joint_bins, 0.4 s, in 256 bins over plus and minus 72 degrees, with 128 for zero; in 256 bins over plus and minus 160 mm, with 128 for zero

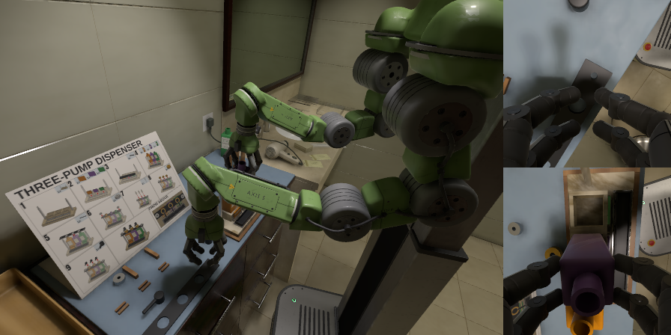R joints -25 -26 92 49 109 151 -25, 446 -59 189, 6 -11 -99, -96 26 -9, 44, tips 18 -29 146, 18 30 146, -18 30 146, -18 -29 146. L joints 5 -27 77 53 47 -130 53, 463 231 84, 0 -1 -100, -98 -19 0, 12, tips 18 14 146, 18 -14 147, -18 -14 146, -18 14 147. Torso joints 765. Base. Camera 287 656 650, 15 -84 -52, -97 -22 8

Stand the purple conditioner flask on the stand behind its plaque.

127 129 125 129 129 127 130 58 128 128 128 128 128 128 128 128 128 128 128 128 128 128 128 128 128 128 128 25 128 128 128 128 128 128 128 128 128 128 128 128 128 128 128 128
